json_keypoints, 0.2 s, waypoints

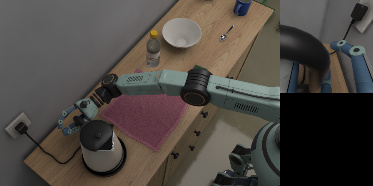R 681 468 138, 18 97 -18, 94 -23 -27, 20, tips 0 -19 147, 15 9 146, -16 9 147. Camera 155 654 1192, 32 -40 -86, -80 -60 -2
{"arm": {"points": [659.0, 352.3, 159.2, 662.1, 472.9, 143.6, 699.9, 463.7, 132.7], "thumb": [0.0, -18.5, 146.7], "index": [15.0, 8.7, 146.4], "middle": [-16.3, 9.0, 146.9]}}

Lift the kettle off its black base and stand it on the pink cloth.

{"arm": {"points": [657.8, 352.2, 159.2, 661.0, 473.2, 144.2, 701.7, 462.8, 132.5], "thumb": [0.0, -19.2, 146.8], "index": [16.4, 9.7, 147.0], "middle": [-16.6, 9.9, 146.8]}}
